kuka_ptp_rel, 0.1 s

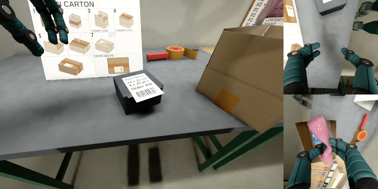R joints 120 94 -88 110 112 -88 21, 426 -322 341, 17 6 -98, 92 34 18, 0, tips 0 -15 144, 12 1 145, -12 2 145. L joints 104 61 -84 111 101 -81 71, 427 143 191, 1 0 -100, -100 -1 -1, 56, tips 0 37 146, 12 -36 146, -12 -36 147. Torso joints 474. Base. Head -7 40. Camera 192 -11 235, 76 -9 -65, -12 -99 0

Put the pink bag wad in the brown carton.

R: PTP_REL {A1 0.03, A2 -0.02, A3 0.01, A4 0.05, A5 0.00, A6 -0.02, A7 0.07}
R: GRIP(0.0)
L: PTP_REL {A1 -0.01, A2 0.07, A3 0.01, A4 0.06, A5 0.00, A6 0.02, A7 -0.01}
L: GRIP(56.0)
SET_base({forward 0.0, left -11.1, turn_left 0.01})
